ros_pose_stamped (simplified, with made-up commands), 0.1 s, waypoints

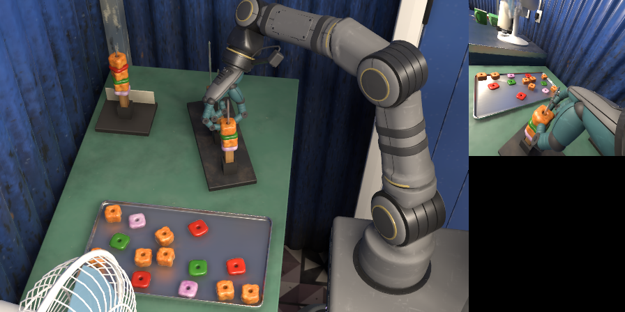R 401 -139 914, -23 33 -91, 82 57 0, 16, tips 14 20 91, 14 58 93, 6 38 53. Base. Camera 260 753 1814, 10 -67 -74, -99 -14 0
pose: {position: {x: 0.4010, y: -0.1392, z: 0.9136}, orientation: {x: -0.454, y: -0.867, z: -0.094, w: 0.185}}
gripper: {position: 0.0158}
thumb: {thumb_x: 0.0139, thumb_y: 0.0196, thumb_z: 0.0911}
index: {index_x: 0.0140, index_y: 0.0580, index_z: 0.0925}
middle: {middle_x: 0.0057, middle_y: 0.0382, middle_z: 0.0527}
base: {forward: 0.0000, left: 0.0000, turn_left: 0.000}

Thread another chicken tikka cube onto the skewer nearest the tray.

pose: {position: {x: 0.4008, y: -0.1393, z: 0.9121}, orientation: {x: -0.458, y: -0.864, z: -0.097, w: 0.187}}
gripper: {position: 0.0234}
thumb: {thumb_x: 0.0129, thumb_y: 0.0132, thumb_z: 0.0908}
index: {index_x: 0.0131, index_y: 0.0628, index_z: 0.0920}
middle: {middle_x: 0.0057, middle_y: 0.0372, middle_z: 0.0535}
base: {forward: 0.0001, left: 0.0000, turn_left: 0.000}
